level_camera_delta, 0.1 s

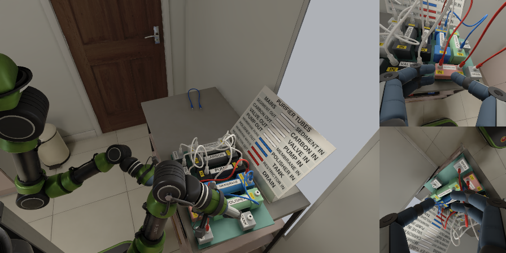R 89 623 274, 30 94 16, -91 24 33, 27, tips 0 -23 130, 12 21 131, -12 21 131. L -57 747 459, 85 52 9, 19 -14 -97, 27, tips 0 23 129, 12 -21 130, -12 -21 130. Base. Camera 1757, 1 70 72, 100 -1 0

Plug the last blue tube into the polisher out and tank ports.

R503468536526503493499t500500500i500500500m500500500 L489496553486475536499t500500500i500499500m500500500 B500500500
